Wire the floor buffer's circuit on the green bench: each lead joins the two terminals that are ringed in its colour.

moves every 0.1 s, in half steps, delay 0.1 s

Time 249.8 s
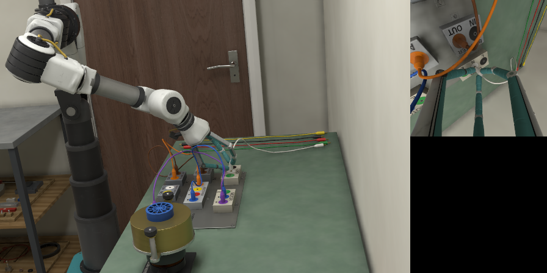C518 R501646643552578536566437542012t500485700i510506699m492505698e385546596

R501504501501460501500
R499504507501478501500
R495504509499504501500
R492504509499522501500
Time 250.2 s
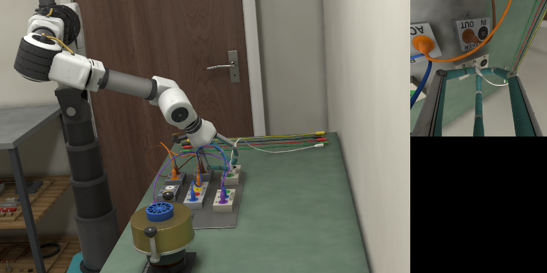C518 R502647643544577546556436553012t500485700i509507699m492506698e390545596

R491504510499524501500
R492504509500518500500
R495502506
hold
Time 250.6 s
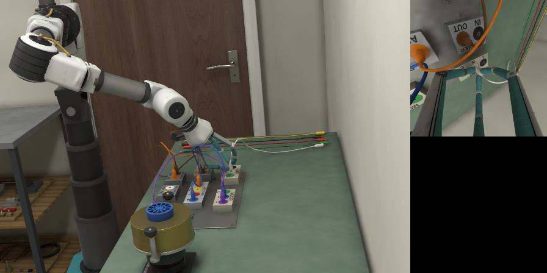C518 R501647644549577540562437546012t500485700i510506699m492506698e387545596

hold
hold
hold
R499496504489500515500t500502500i502501501m496501502
